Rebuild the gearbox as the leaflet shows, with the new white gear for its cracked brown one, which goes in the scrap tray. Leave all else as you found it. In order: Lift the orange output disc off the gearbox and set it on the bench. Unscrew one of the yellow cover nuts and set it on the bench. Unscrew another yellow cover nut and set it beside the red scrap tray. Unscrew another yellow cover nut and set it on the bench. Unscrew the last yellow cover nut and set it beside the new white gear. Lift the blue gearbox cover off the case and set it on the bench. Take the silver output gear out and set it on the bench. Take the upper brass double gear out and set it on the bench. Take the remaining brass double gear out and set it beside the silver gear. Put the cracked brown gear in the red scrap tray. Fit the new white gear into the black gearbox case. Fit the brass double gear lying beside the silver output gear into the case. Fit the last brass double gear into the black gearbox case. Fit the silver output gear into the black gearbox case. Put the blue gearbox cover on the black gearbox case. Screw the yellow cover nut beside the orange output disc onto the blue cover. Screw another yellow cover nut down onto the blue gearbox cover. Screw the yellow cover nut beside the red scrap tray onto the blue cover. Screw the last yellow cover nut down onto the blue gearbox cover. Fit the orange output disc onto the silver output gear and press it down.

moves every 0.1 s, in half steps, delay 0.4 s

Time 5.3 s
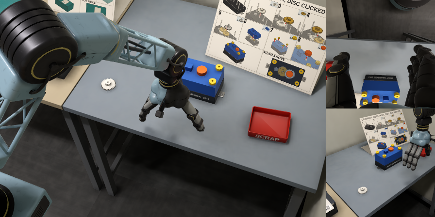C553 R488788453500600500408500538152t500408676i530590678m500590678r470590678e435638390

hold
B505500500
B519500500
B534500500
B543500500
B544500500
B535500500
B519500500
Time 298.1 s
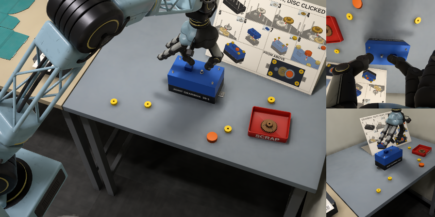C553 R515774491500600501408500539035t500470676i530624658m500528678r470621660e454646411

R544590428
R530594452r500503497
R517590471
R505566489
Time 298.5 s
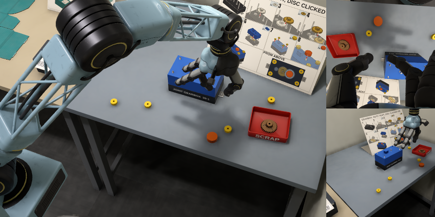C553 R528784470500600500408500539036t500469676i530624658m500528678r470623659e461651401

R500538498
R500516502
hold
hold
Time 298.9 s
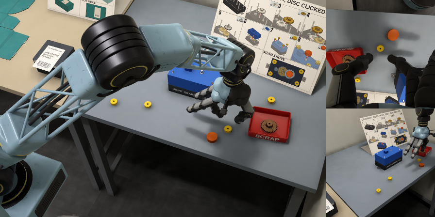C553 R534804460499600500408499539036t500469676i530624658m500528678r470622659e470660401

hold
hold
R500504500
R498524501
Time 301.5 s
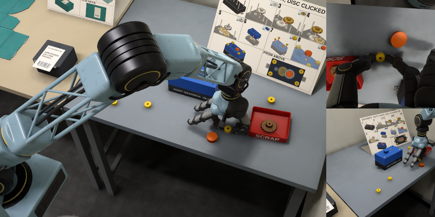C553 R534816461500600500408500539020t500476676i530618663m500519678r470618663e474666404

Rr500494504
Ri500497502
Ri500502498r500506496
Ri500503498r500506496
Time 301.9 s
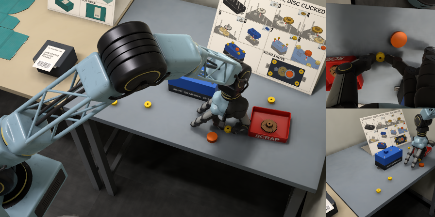C553 R534816461500600500408500539019t500477676i530609669m500519677r470610669e474666404

hold
Ri500506496r500504497
Ri500502498r500504497
Ri500502498r500504497
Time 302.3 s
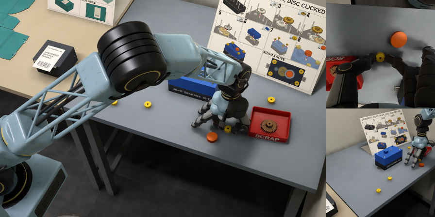C553 R534816461500600500408500539019t500477676i530608670m500519677r470609670e474666404

Ri500502498r500504497
hold
hold
hold
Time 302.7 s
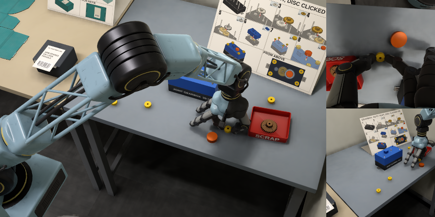C553 R534816461500600500408500539019t500477676i530613666m500519677r470615665e474666404

R500490500i500511491r500509492
R500474500500496500500
R499442504500472500500
R496414509500446502500
R490396524500428502500
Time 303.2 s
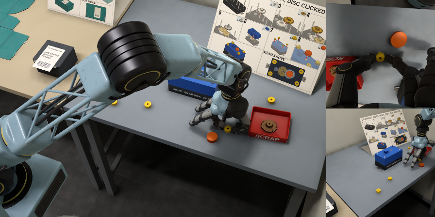C553 R534816461500600500408500539019t500477676i530616664m500519677r470617663e474666404

R486392542500418500500
R481400565500414500500
R473416582500416502500
R467444597500418502500e511514515
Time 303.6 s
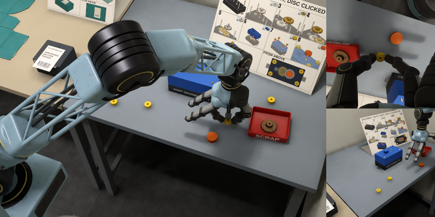C553 R533802462500600500401500513019t500477676i530626656m500519678r470626656e470661399

R466470603500420502500
R471502588500432502500
R479522565500448500500
R488526534502472500500e521526509
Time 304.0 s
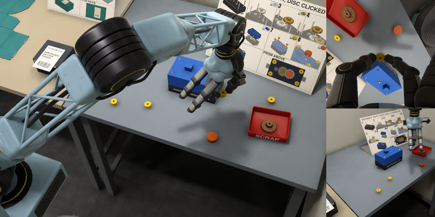C553 R527781480500600500416500446019t500477676i530626656m500519678r470626655e467657397

R495518511e518520494
Re510510492
hold
R498500500
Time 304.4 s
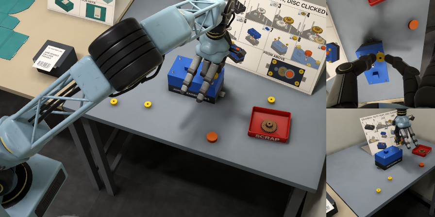C553 R523783494500600499443499418019t500477676i530626656m500519678r470626655e472663403

hold
hold
R500502500
R498506501
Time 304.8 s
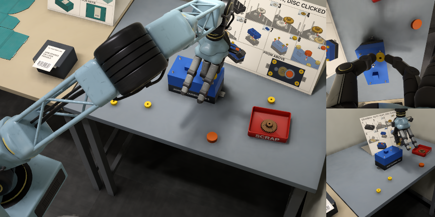C553 R522784494500600500443500418019t500477676i530626656m500519678r470626655e473665402

R498508501
R498510501
R500510500
R500512500
R500510500
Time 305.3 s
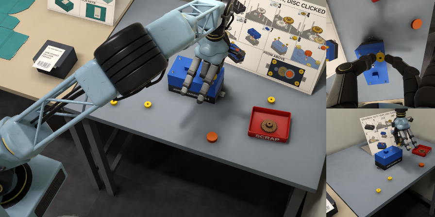C553 R522785494500600500443500418019t500477676i530626656m500519678r470626655e473665402

R500510500
R500510500
R498510500
R498508501
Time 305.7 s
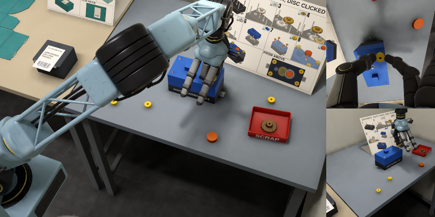C553 R522788494500600500443500418019t500477676i530626656m500519678r470626655e474666402

R500506502
R500504500
R500502500
R500502500
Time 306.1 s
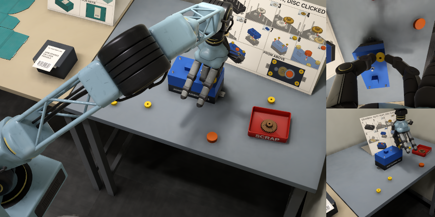C553 R522790494500600500443500418019t500477676i530626656m500519678r470626655e475667403

R500504500
hold
R498502500
R498504500
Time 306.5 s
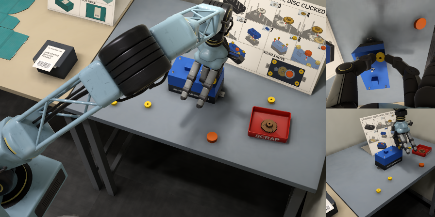C553 R522790494500600500443500418019t500477676i530626656m500519678r470626655e475667403

R500506500
hold
R500502498
hold
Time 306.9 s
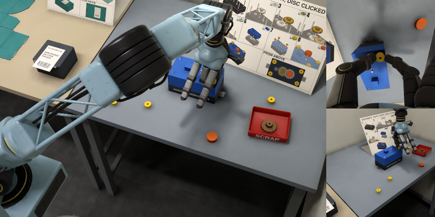C553 R522791494500600500443500418019t500477676i530626656m500519677r470626655e475667403

hold
R500502498500536500500
R498502500500574500500
R498502500498592500500
R500502500498596500500
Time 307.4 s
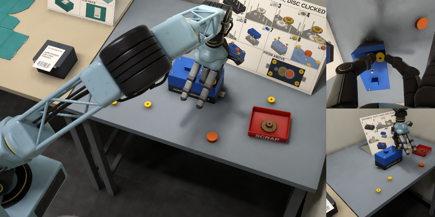C553 R522792494500600500443500418019t500477676i530626656m500519677r470626655e475668403

R500502500500596500500e477480529
R500502500500596498500
R500502500500596500500
R500500500500596500500
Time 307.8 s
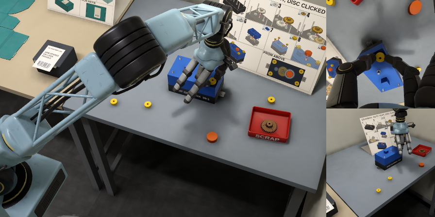C553 R522792494500600500410500457019t500477676i530626656m500519677r470626655e470663410

R500502500500596500500
R498500500498594500500
R500500500498594500500
R500502500500596500500
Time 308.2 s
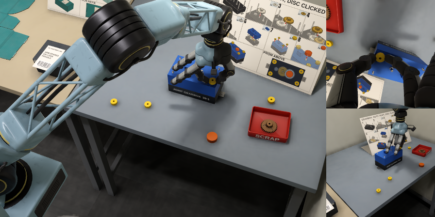C553 R522792494500600500404500527019t500477676i530626656m500519677r470626655e465659416

R500500500500596500500e479490528
R498500500500598500500
R500500500500598500500
R500500502500598500500
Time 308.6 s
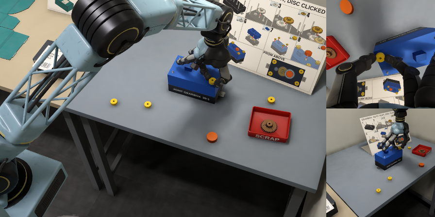C553 R522792494500600500444500583019t500477676i530626656m500519677r470626655e459656424

R500500502500600500500
R500500502500600500500
R500500502500598500500
R500500500499598498500
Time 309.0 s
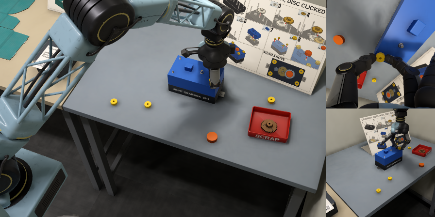C553 R522792494500600500505500600019t500477676i530626656m500519677r470626655e456654429

R500500502499598498500
R500500502500598500500
R500500500500598500500
R500500500500598500500
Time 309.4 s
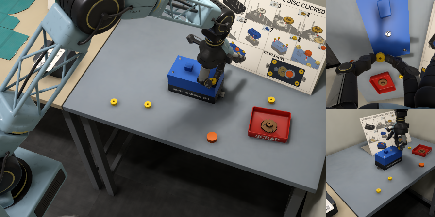C553 R523792494499600500578500563019t500477676i530626656m500519677r470626655e449653439

R500500502500598500500
R500500500500598500500
R500500502500598500500e476506531
R500500502499598498500
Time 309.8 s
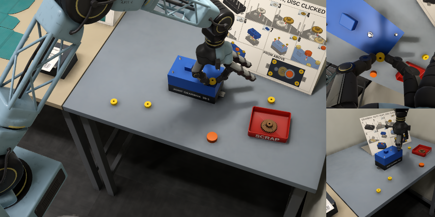C553 R523792494500600500600500494019t500477676i530626656m500519677r470626655e443653446

R500500500498598500500
R500500502500598500500
R500500500500598500500
R498498500500596500500
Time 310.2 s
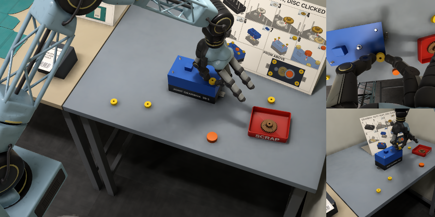C553 R522792494500600500576501436019t500477676i530626656m500519677r470626655e440654452

R498500501498594500500
R500500502498594500500
R500500502500594500500
R498500500500594500500
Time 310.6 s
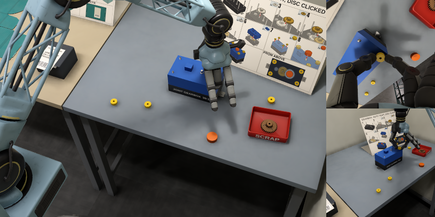C553 R522792494500600500504500400019t500477676i530626656m500520677r470626655e433657461

R498500500500594500500
R498498501498578500500
R498498500498542500500
R498500500500512500500
